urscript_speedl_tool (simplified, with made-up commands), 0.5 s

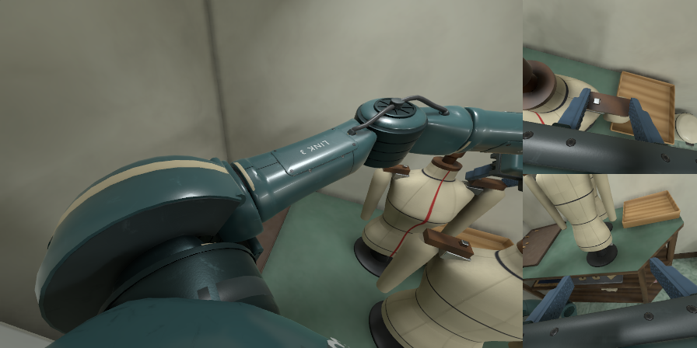R 407 396 -220, 15 42 90, 97 9 -21, 110. L 527 254 324, 24 75 62, 93 1 -37, 55. Base. Head 61 37. Camera 1373, 0 60 80, 100 0 0

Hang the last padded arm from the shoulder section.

right: speedl(in_tool([0.000, 0.000, 0.000, 0.00, 0.00, 0.00]), a=5)
right: rq_move(0)
left: speedl(in_tool([0.000, 0.000, 0.001, 0.00, 0.00, 0.00]), a=5)
left: rq_move(93)
set_base([0.000, 0.000, 0.000])
set_head([0.00, 0.00])
